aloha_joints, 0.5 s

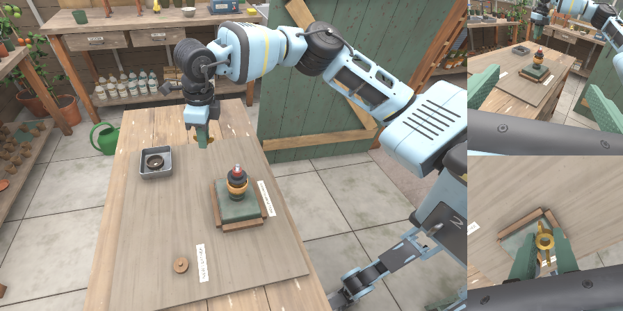R joints -17 126 43 67 -64 92 36, 544 -518 199, 1 2 -100, -54 -84 -2, 22. L joints 68 29 -7 131 -81 69 -12, 413 92 293, 15 -99 -7, -99 -15 0, 110. Torso joints 379. Base. Camera 677 -74 604, -31 -63 -71, -90 44 1
[1.182, 0.504, -0.117, 2.289, -1.422, 1.196, -0.203, 1.00, -0.289, 2.193, 0.755, 1.171, -1.114, 1.603, 0.624, 0.20, 0.379, 0.000, 0.000, 0.000]

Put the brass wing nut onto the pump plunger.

[1.185, 0.504, -0.118, 2.289, -1.423, 1.196, -0.201, 1.00, -0.143, 2.147, 0.791, 1.559, -1.104, 1.620, 0.955, 0.00, 0.379, 0.000, 0.000, 0.000]
